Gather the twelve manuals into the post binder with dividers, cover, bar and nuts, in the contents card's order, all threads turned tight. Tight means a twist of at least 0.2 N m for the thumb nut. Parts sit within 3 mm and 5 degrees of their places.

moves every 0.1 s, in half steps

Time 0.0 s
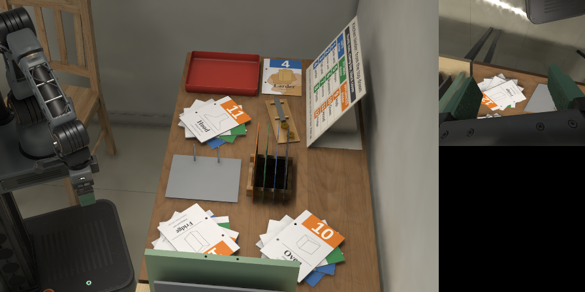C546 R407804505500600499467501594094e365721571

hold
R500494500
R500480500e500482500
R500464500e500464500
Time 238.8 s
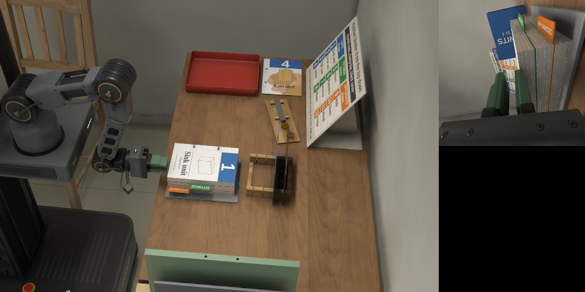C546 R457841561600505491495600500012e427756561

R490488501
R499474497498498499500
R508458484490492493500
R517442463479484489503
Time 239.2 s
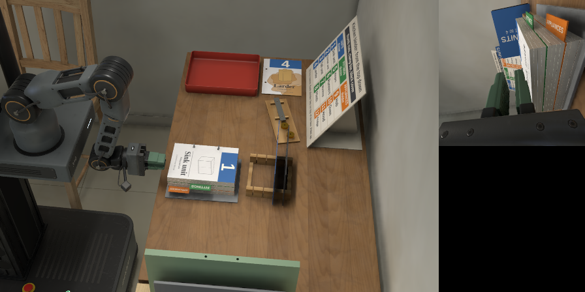C546 R456836560600503494497600497012e425752558

R532436435467472481500
R544438417456462476504
R544444402447456475500
R537448398443454478500
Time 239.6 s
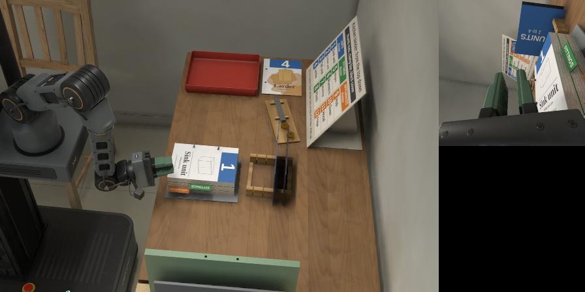C546 R465823544597489520517593469016e410744538

R528450394440452483500
R518454398437452488503
R508454403433454493500
R503454407434456495500
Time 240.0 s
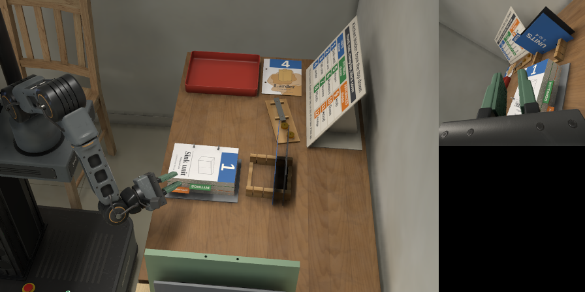C546 R469813522583498556542569441019e399741528

R501452410437456495500
R499456416439456494500
R503466426448462492500
R503476440459470493500
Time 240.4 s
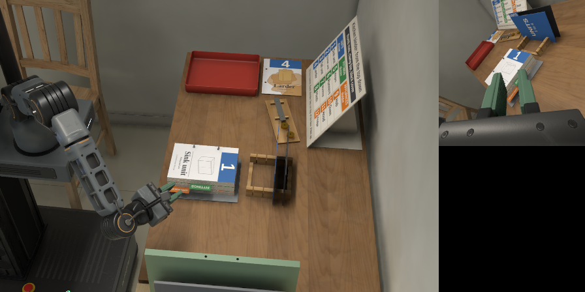C546 R469804504563524574564538433019e396744523

R504486460473478494500
R505494474483486496500
R502500489492494497500
hold
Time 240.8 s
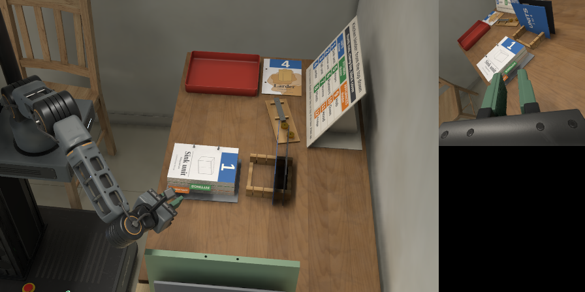C546 R469802497555533577573526437019e397749521

hold
hold
B500500501
B503500507
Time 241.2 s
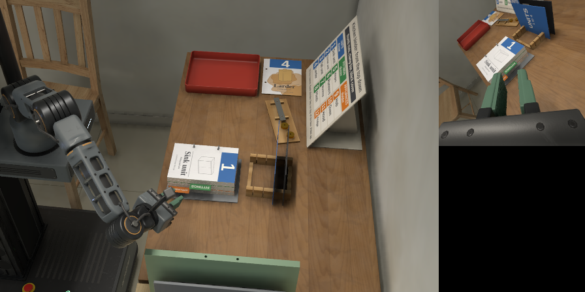C546 R469802497555533577573526437019e397748521

B510500519
R504500500 B518501533
B524501546
R502500504 B530502557
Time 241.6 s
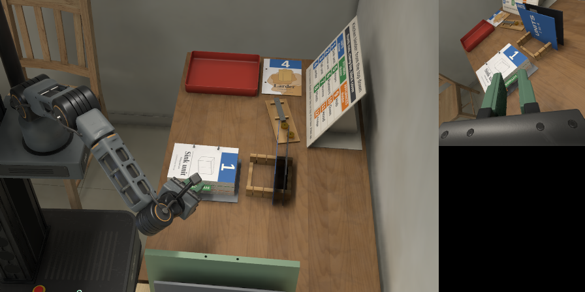C546 R486802511546533582579526445019e409748525

B534502564
B539502571
B540503574
R502500501 B541503577
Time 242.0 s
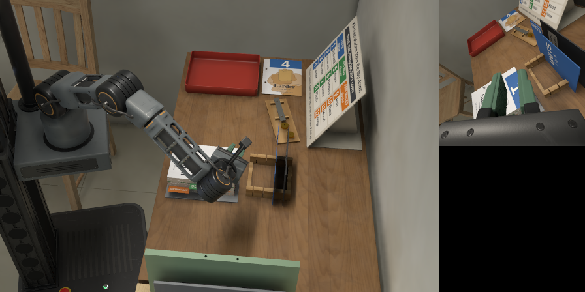C546 R513802544527533590589526464019e434748540

B540503574
B538502568
R498500499 B535502563
B530502556
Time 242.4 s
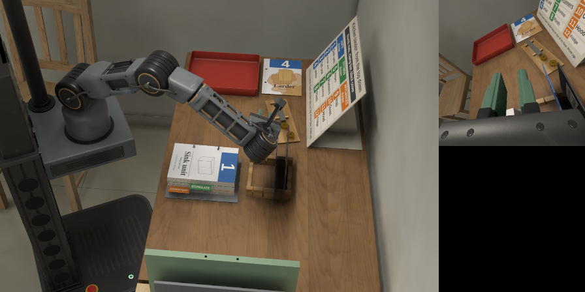C546 R533802579509533594595526482019e456748560

B525501546
B518501532
R498498496 B511501518
R499498494
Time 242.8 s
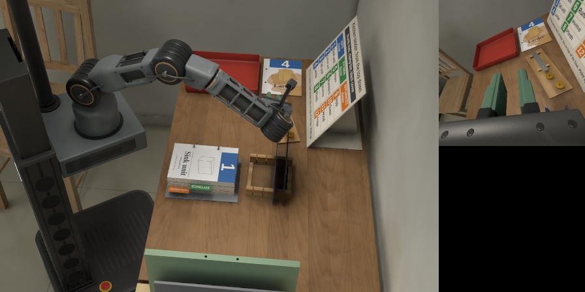C546 R539802595500533594596526490019e466748572

hold
hold
hold
hold
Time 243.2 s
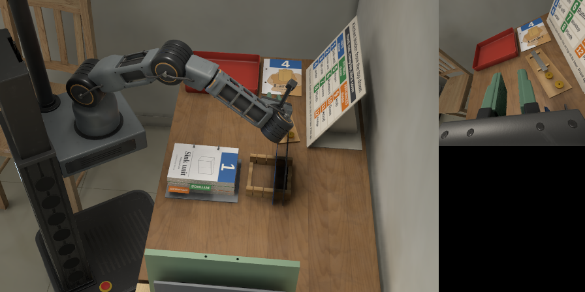C546 R539802594501533594596526490019e466748572

hold
R500502488497500498500
R502504475493500496500
R504506453485500493500
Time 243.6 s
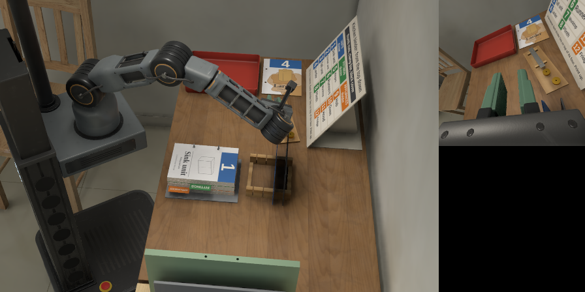C546 R539802591501536593597523489019e466749571

R506508432479498489500
R506512409469498485500
R508520388461498482500
R505532382460498484500
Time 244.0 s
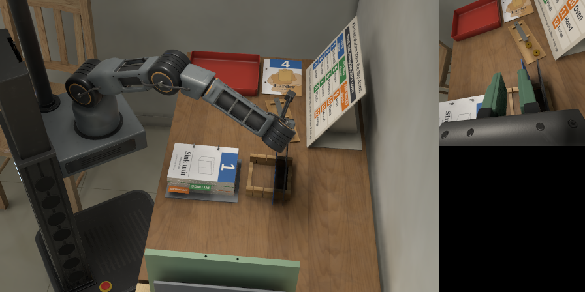C546 R540806570505557582599510487019e465751565

R502540387461498487500
R501540403464498489500
R499536423469496492500
R500528448479498496500
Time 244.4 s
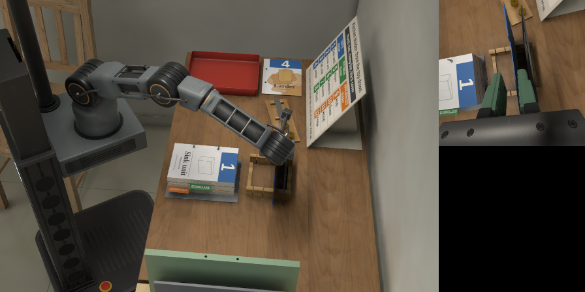C546 R540814551508574567599500488019e464757559

R502516468488500497500
R499506483494500498500
hold
R500500500
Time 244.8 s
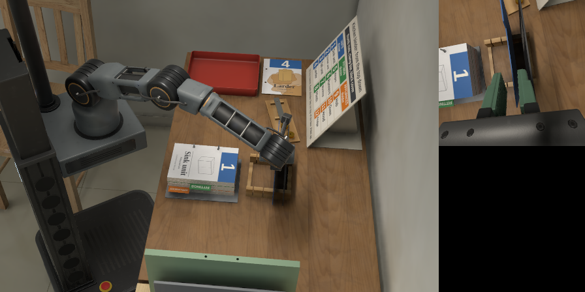C546 R540815548509576564599498488019e464758558

hold
hold
hold
R500512504
R498524506
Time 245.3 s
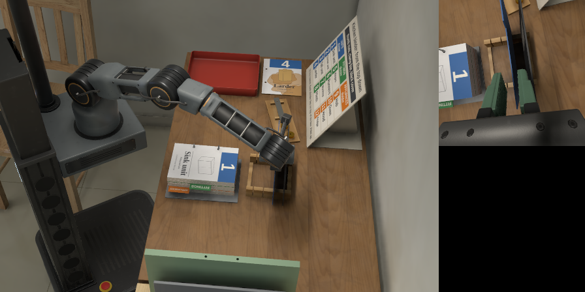C546 R540817548509577564599498488019e464758558

R498538506
R500546504
R501544503
R502532501500500500481
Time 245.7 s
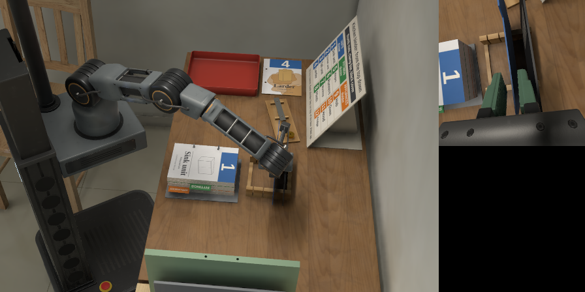C546 R540826549509576564599498488019e465761558

R500516500
hold
hold
hold
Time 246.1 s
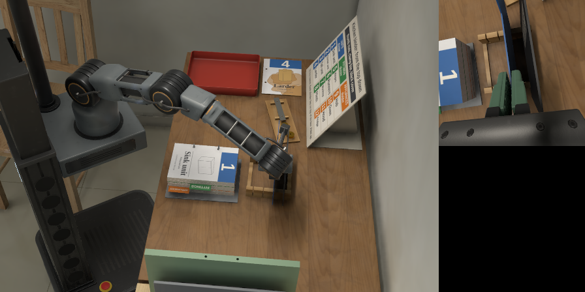C546 R540827549509576564599498488002e466762557

hold
R500498500
R500490500
R500478500
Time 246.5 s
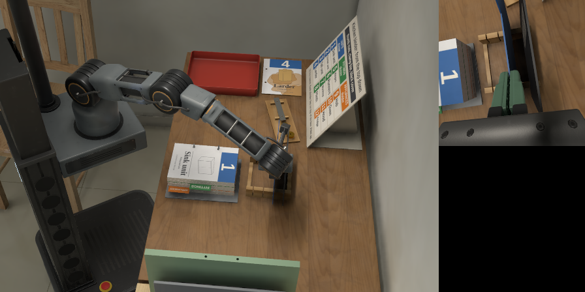C546 R540825549509577564599498488001e466762557

R500458500
R496442500502502501500
R479432499508510505500
R462430497519518515500
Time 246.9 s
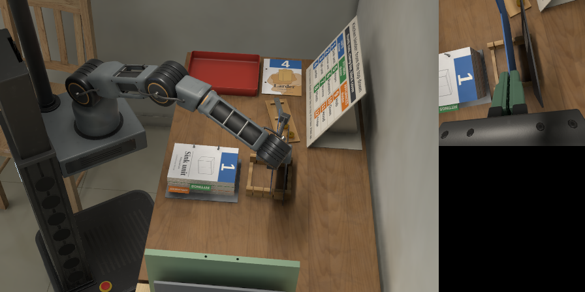C546 R537813549510574566599502483001e463755558

R448428500533528523500
R439434506541536529500
R435452508543540533500
R437474505543538533500
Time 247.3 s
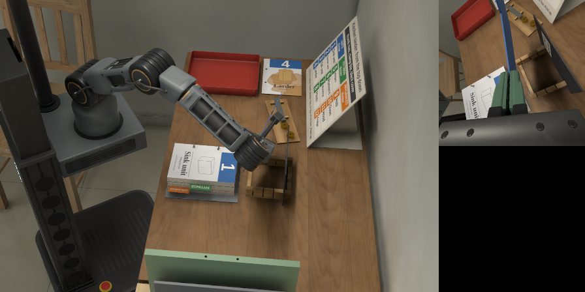C546 R524801550516556582588530463001e454743556

R444496502537530531500
R451510502529522526500
R465514503520514517500
R479512503511508512500
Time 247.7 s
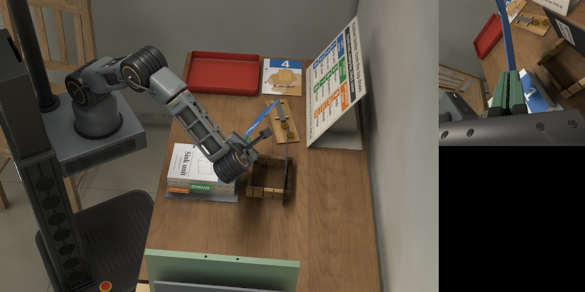C546 R515803550521542588575551458001e449739554

R490506501
R497502501
R500500500500500500500
hold
B499500499
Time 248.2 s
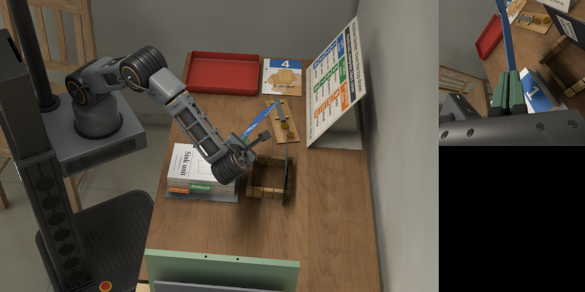C546 R515804551521542588574553458001e449739554

R500500500 B491500499
B477500500
B466500506
B465499513
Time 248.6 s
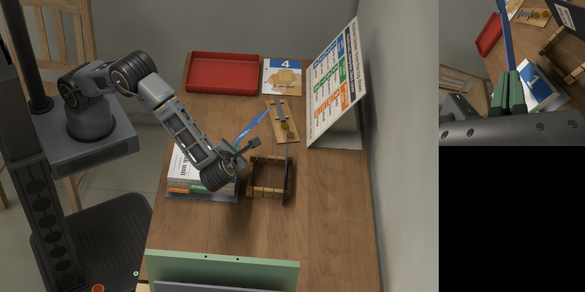C546 R506804543523542588573552456001e440739548

B475499513
hold
hold
hold
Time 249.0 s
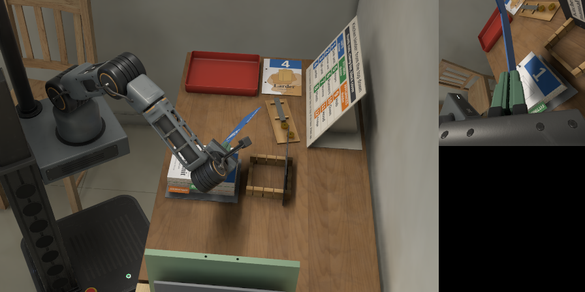C546 R502804545521542588574552458001e436739547

hold
hold
hold
hold
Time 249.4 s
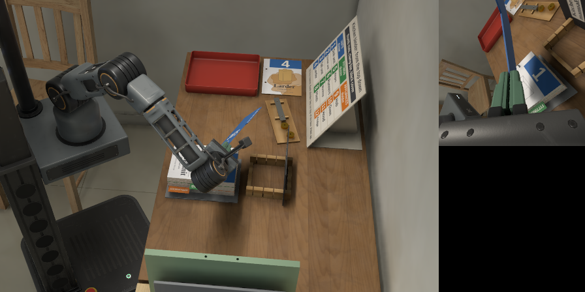C546 R502804544521542588574552458001e436739547

hold
hold
R496502502505502503500
R489506502510506507500
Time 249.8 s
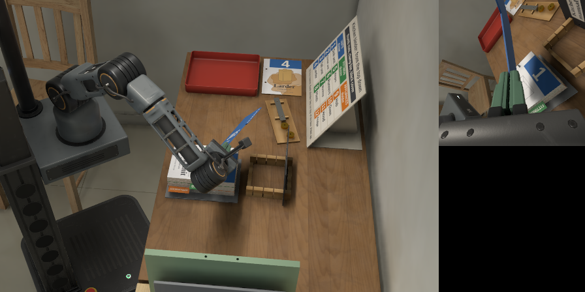C546 R501804544521541589573554458001e436739547

R478514505518514512500
R468522508526520519500
R456534512536528526500
R448544514542534532500
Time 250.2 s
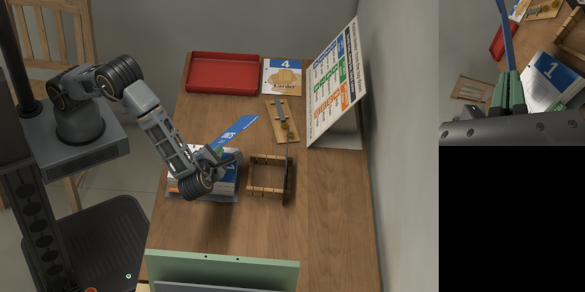C546 R495808546530528591559570460001e433739544

R438552515547538535500
R435554515548540536500
R434558517549540539500
R439556518547540538500
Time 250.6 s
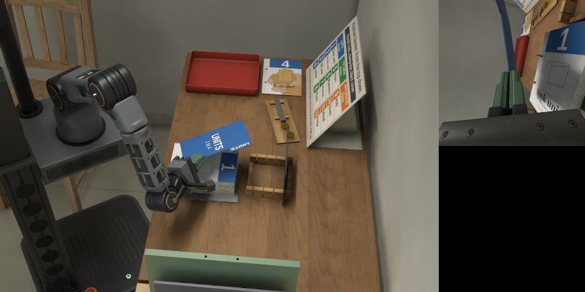C546 R482820549552507585527593476001e430742538

R441554517542538534500
R448550514534534529500
R464548512522524521500
R481544507513512513500
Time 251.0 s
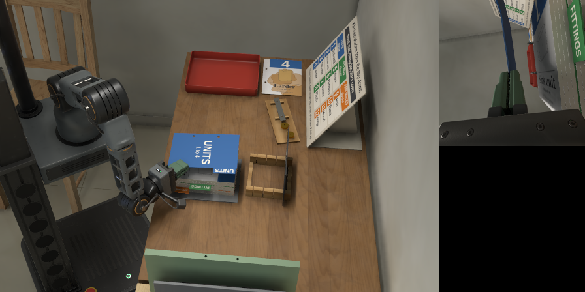C546 R471831552571500571502600498001e426748531

R493536503
R497526501
R499514502
R500504500500500500500
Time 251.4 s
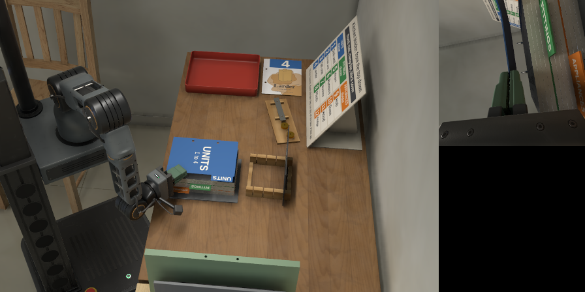C546 R470837552572500569500600500001e427753528

hold
R500500500
hold
R503506499
R506512499498498499500
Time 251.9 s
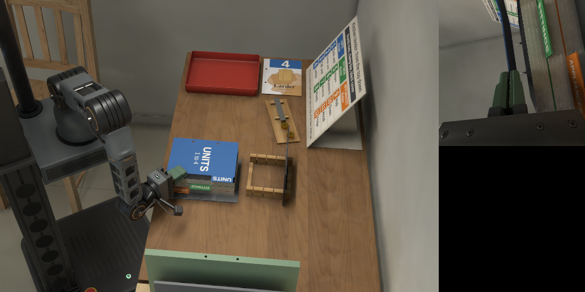C546 R470838552572500569500600500001e427754528

R506512499491498499500
R503506499484498502500
R500502500483500501500
R500502500486500500500
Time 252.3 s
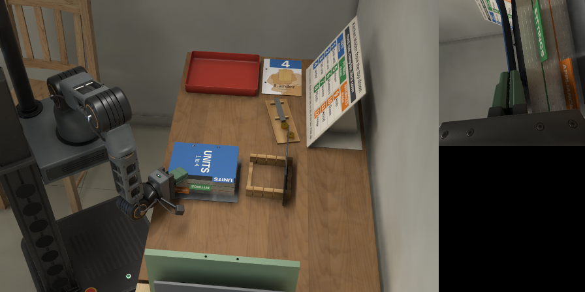C546 R471839552571508570500599490001e427752529

R500502500
R500500500497500501500
hold
hold
R500500500500500500512
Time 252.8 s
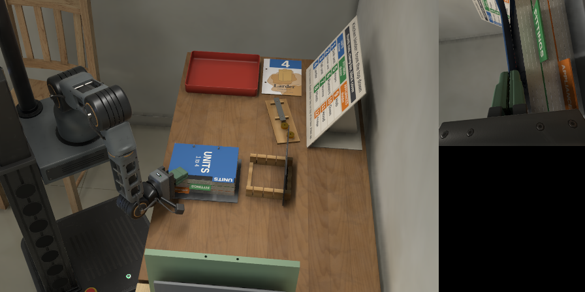C546 R471839552571509570499599487001e427751529

hold
hold
hold
hold
hold
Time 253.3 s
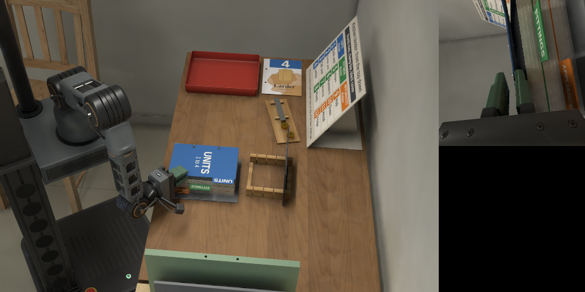C546 R471839552571509570499599487013e427751530

R499500494
R498498489
R498496477
R497496465
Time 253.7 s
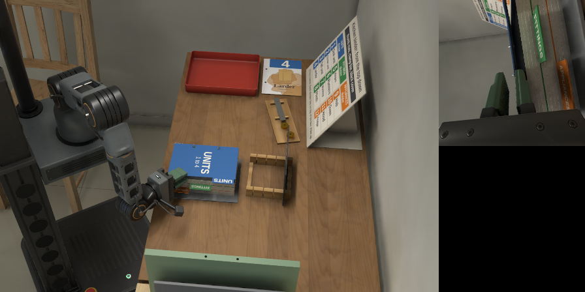C546 R470839549571510570499599487013e426751529

R496498462
R497498472
R498492484
R499482494
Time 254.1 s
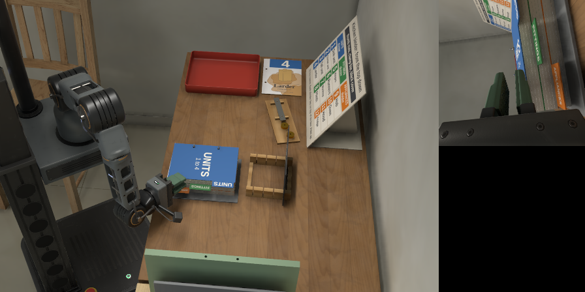C546 R470837544571510570499599487013e424751527

R508474495495496497500
R520474494484486487500
R537476491472474477503
R551482488462462471500
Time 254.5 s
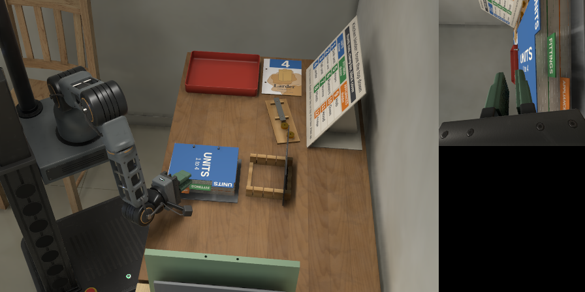C546 R475832542562513577513596474014e425748530

R560486484455456466505
R563490484452454464500
R563490484452456464500
R560490484452456464500
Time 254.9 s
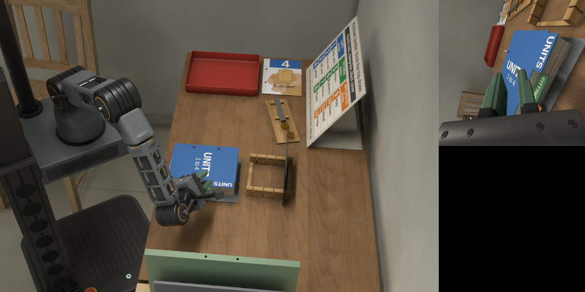C546 R489830538539529587549574454018e433750535

R556490484457460467500
R550492485464466472500
R538494489474474478500
R524496492481484485500
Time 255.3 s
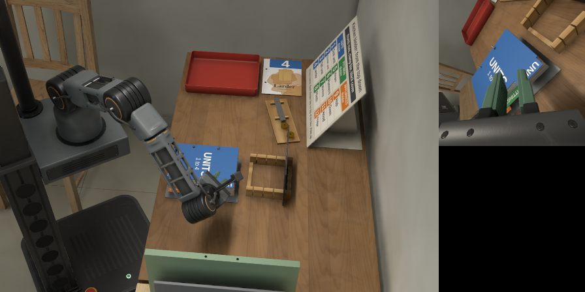C546 R498828535525544586572550453018e438752538

R512498496488492492500
hold
hold
hold
hold
